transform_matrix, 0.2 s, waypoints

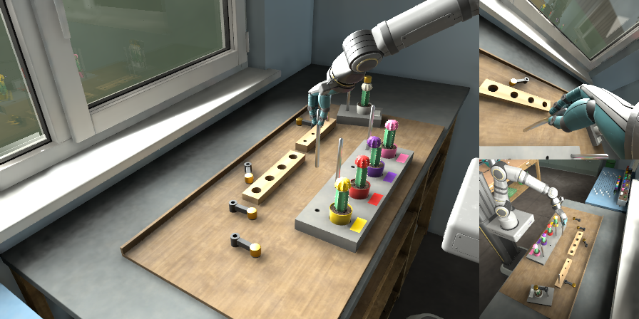R 496 88 207, 0 0 -100, 87 -50 0, 2, tips 13 32 105, 21 46 105, 5 47 105. Base. Camera 149 877 615, 51 -69 -52, -82 -57 -5
matrix: 0.501 0.866 0.004 0.496 0.866 -0.501 -0.002 0.088 0.000 0.005 -1.000 0.207; gripper: 0.002; thumb: 0.013 0.032 0.105; index: 0.021 0.046 0.105; middle: 0.005 0.047 0.105
base: 0.000 0.000 0.000

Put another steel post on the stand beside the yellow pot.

matrix: 0.500 0.866 0.001 0.465 0.866 -0.500 0.000 0.148 0.001 0.001 -1.000 0.204; gripper: 0.000; thumb: 0.014 0.036 0.103; index: 0.020 0.044 0.105; middle: 0.005 0.044 0.104
